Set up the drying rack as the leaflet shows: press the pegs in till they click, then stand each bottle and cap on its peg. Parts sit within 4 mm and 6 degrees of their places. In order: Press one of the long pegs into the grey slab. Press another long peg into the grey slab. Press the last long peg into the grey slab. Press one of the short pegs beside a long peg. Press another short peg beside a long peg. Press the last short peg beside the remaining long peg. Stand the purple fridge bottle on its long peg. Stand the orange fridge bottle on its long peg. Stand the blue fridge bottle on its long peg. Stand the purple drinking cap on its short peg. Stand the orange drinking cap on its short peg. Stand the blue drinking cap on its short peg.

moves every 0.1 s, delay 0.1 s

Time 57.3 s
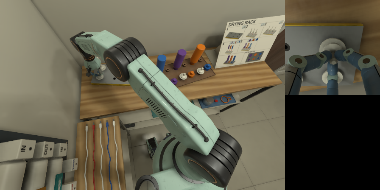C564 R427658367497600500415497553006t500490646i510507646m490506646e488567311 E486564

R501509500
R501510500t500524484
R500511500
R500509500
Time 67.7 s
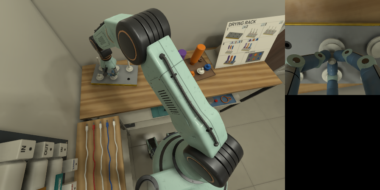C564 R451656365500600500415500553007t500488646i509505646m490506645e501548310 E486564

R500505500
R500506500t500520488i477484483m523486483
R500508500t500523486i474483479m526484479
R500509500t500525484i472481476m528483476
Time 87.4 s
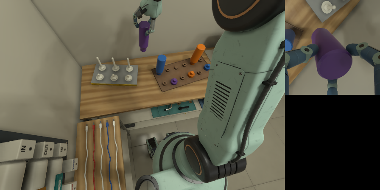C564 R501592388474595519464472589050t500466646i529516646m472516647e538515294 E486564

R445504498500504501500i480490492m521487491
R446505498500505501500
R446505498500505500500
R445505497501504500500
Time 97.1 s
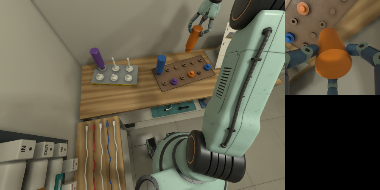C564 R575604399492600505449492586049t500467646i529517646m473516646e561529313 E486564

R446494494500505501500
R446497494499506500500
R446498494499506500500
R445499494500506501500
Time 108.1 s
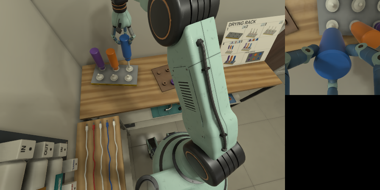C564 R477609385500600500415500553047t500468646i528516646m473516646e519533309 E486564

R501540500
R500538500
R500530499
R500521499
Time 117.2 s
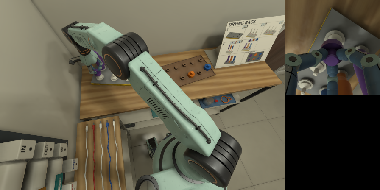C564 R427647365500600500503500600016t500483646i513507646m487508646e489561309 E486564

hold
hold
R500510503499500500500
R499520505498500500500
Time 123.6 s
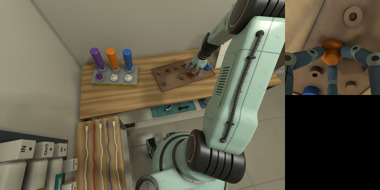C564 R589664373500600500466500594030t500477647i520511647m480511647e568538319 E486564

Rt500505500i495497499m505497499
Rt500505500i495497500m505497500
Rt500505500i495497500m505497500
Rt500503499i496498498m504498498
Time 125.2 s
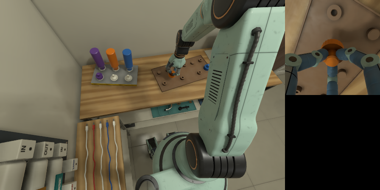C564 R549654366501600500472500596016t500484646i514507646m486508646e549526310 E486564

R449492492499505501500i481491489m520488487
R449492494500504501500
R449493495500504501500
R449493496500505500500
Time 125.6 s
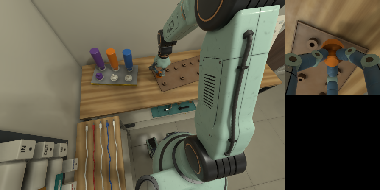C564 R527650363501600500479500598016t500484646i513507646m486508646e539524306 E486564

R448493498500505500500
R449493500499504501500
R449493502500504501500
R449494503500505501500
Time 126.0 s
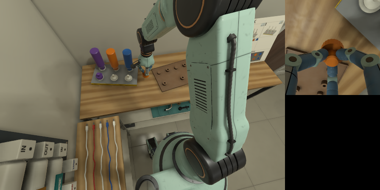C564 R503647363501600500486500599016t500484646i513507646m486508646e529525305 E486564

R450494502500505501500
R449493502500504501500
R449493503500504500500i481492490
R449494503500505500500
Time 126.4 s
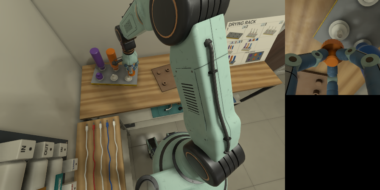C564 R481644364500600500494500600016t500484646i513507646m486508646e519529305 E486564

R449494503500505501500
R451498502500504501500
R455503502500504501500
R469510502500503501500
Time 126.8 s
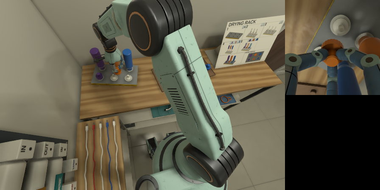C564 R459643365501600499501501600016t500484646i513508646m486508646e508537307 E486564

R483515501500502500500
R493511500
R498504500
R500500500501500501500
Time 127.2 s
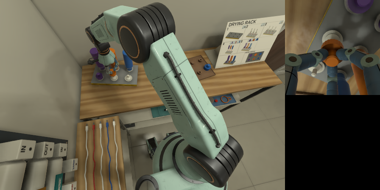C564 R452647365501600499504501600016t500484646i513508646m486508646e502544309 E486564

hold
hold
R500512499
R500522499m521488486
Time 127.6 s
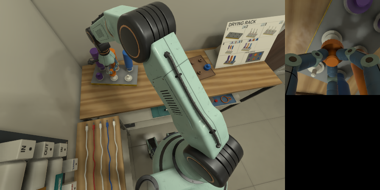C564 R452648366500600500504500600016t500484646i513508646m486508646e502544309 E486564

R500523499
R500517500
R500513500
R500509500
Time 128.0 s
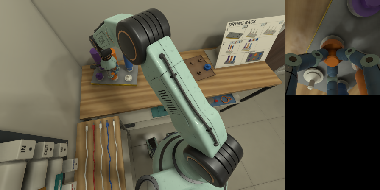C564 R452657365500600500504500600016t500484646i513508646m486508646e501548311 E486564

R500505500
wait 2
R501501500t500507497i490496495m511494494
Rt500500501i499500500m501500500
R500501500t500498500i502501500m498501500
R500499500t500496500i503502500m497502500
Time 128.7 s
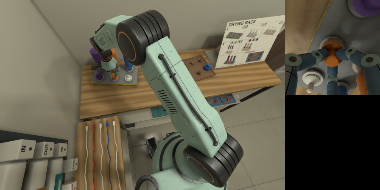C564 R452658365500600500504500600017t500483646i514508646m485508646e500549311 E486564

R500491500t500493500i507504500m494504500
R503482500t500492500i507504500m493504500
R513479496t500496500i505503500m495503500
R525482493m498501500
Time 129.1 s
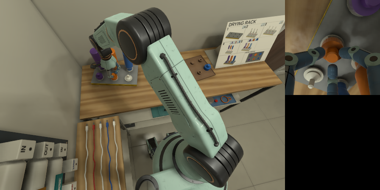C564 R452654365500600500504500600030t500476647i520511646m480512647e502547310 E486564

R538488490
R546496487
R550500487499499500500
R551501489499498500500
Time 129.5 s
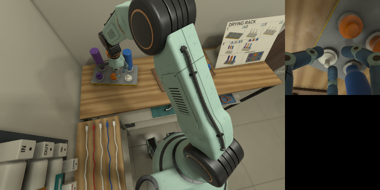C564 R468649361500600500504500600034t500475646i522512646m478513647e511535306 E486564

R551501493500497499500
R552502497500496499500
R552502500499496499500
R552502504499497499500
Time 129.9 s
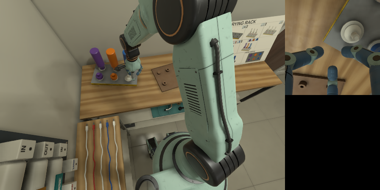C564 R491650357499600500499500600034t500475646i522512646m478513646e522527304 E486564

R551502509500497500500
R551503511500496500500
R551502513500496499500
R550502515500496499500
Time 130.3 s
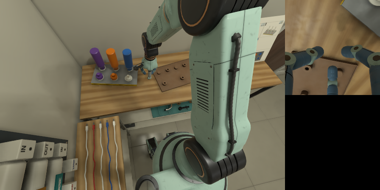C564 R514651360499600499493501600034t500475646i522512646m478513646e532524305 E486564

R550502515500496499500
R550502515500496499500
R550503514501496499500
R550503514501496500500
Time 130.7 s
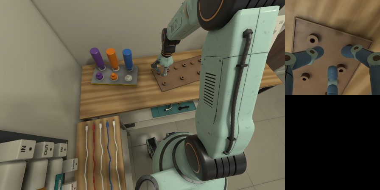C564 R536652366500600499487501599034t500475646i522512646m478513646e542525309 E486564

R551502515500496500500
R550502514500497499500
R550503514500497499500
R550502514500496499500
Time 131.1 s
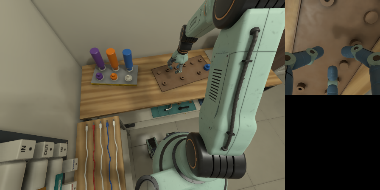C564 R558653372499600499481500598034t500475646i522512646m478513646e552528313 E486564

R551503515500496499500
R550503515501496500500
R551502515501496500500
R550502514500497499500
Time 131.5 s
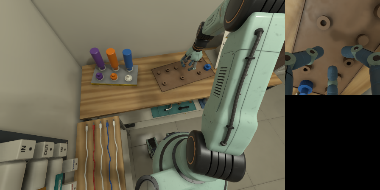C564 R581654379499600499475500597034t500475646i522512646m478513646e563534317 E486564

R550503514500497499500
R550503515501496499500
R550503514501496499500
R549503514500496500500
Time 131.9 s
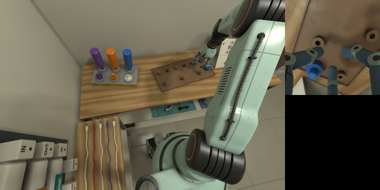C564 R603655385500600499470501595034t500475646i522512646m478513646e574542321 E486564

R542502512
R531502509501499499500
R516501504
R505500501
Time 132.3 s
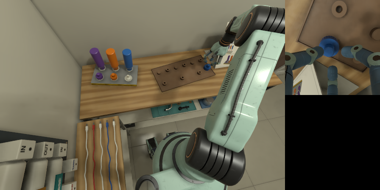C564 R621656390500600499466501594034t500475646i522512646m478513646e584553323 E486564

R500500500
hold
R500501500
R499506499
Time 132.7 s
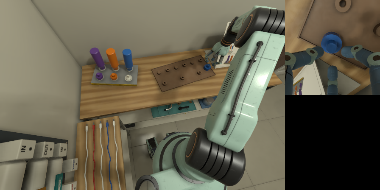C564 R623656390500600500466500594034t500475646i522512646m478513646e585553324 E486564

R499512498
R499515498
R500515499
R500512500
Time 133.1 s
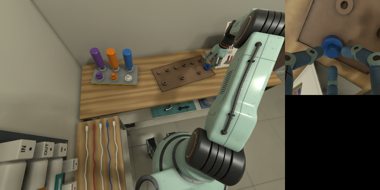C564 R623660390500600500466500594034t500475646i522512646m478513646e585555324 E486564

R500509500
R500505500
hold
hold
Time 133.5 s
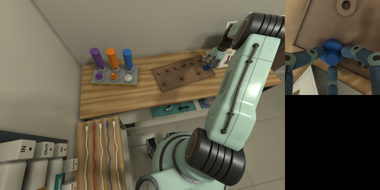C564 R623664390500600500466500594034t500475646i522512646m478513646e586557325 E486564

hold
Rt500504500i496498500m504497500
R500501501
Rt500504500
R500500500t500504500i496498500m504498500
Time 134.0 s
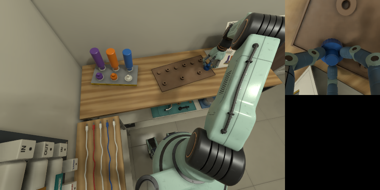C564 R623665390500600500466500594027t500478646i519511646m481511647e586557325 E486564

Rt500504500i496498500m504498500
Rt500504500m504498500
Rt500504500i496498500m504498500
R500499500t500501500i499499500m502499500
R497493499t500506497i492495496m509495495
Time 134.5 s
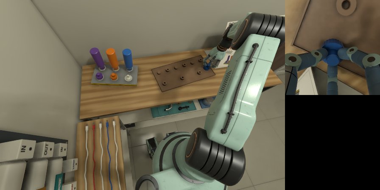C564 R623664390500600500466500594020t500483647i516509647m485509647e586557325 E486564

R490486497t500512494i484491491m516491490
R475485493t500516492i480488487m520488487
R461489488t500515492
R452491485i481489488m518490489
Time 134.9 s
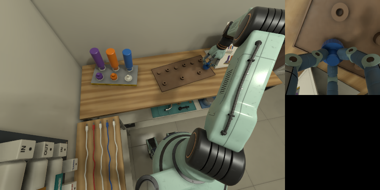C564 R617660388500600500467500594016t500484646i515508646m486508646e582551324 E486564

R449493485499501500500
R449494485499503501500t500514493
R449494484499504501500
R448494484500504500500
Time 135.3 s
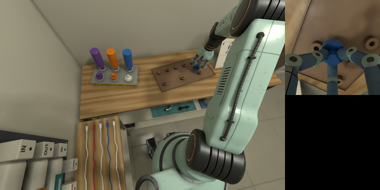C564 R595657382501600500468500595016t500484646i514508646m487508646e570539320 E486564

R448494485500504500500
R448493485499505501500
R449494486499505501500
R448494487499505501500
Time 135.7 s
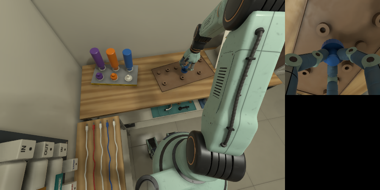C564 R572654375501600500475500597016t500484646i514508646m487508646e558531315 E486564

R448494488500504501500
R447494490500504500500
R447494492499505500500
R447494493499505501500
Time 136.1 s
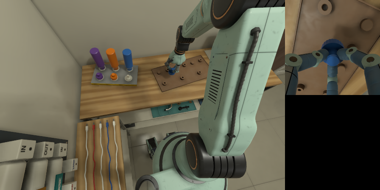C564 R548651370501600500482500598016t500484646i514508646m487508646e547526310 E486564

R447494494500505501500
R447495496500504501500
R447495497500504501500
R446494497500505500500
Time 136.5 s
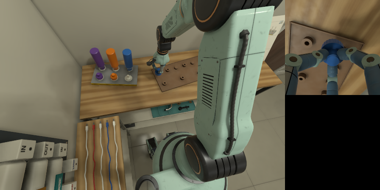C564 R525649367501600500489500599016t500484646i514508646m487508646e537525308 E486564

R446494497500505500500
R446494497500504501500
R446495497500504501500
R447496496499505501500
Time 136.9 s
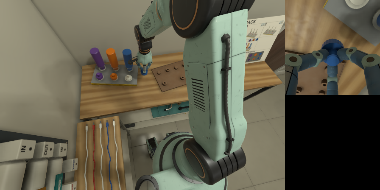C564 R501646366501600500496500600016t500484646i514508646m487508646e527527306 E486564

R449497496500505501500
R461502498
R476507499500501501500
R489506499
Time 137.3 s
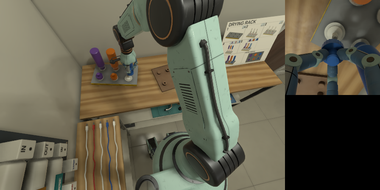C564 R480645365501600500503500600016t500484646i514508646m487508646e517531307 E486564

R497502500
hold
hold
R500511499
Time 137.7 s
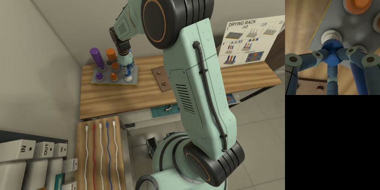C564 R477647365500600500503500600016t500484646i514508646m487508646e516533307 E486564

R500521497
R501522497
R501518499
R501514500
